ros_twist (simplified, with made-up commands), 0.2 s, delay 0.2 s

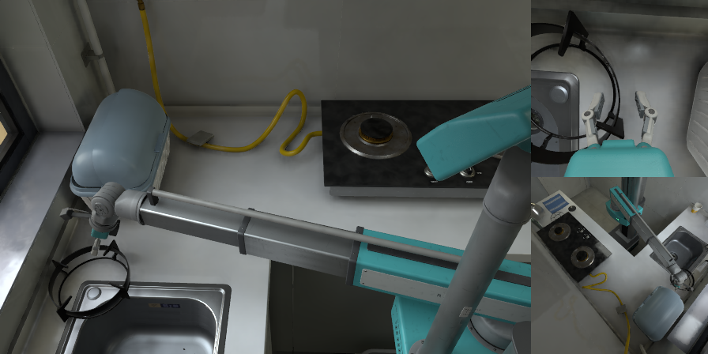R 273 992 56, -5 44 -90, 99 12 1, 44. Camera -468 444 1106, 69 7 -72, 6 -100 -4

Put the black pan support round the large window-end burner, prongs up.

twist: {linear: {x: 0.000, y: 0.000, z: 0.015}, angular: {x: 0.00, y: 0.00, z: 0.00}}
gripper: {position: 0.044}
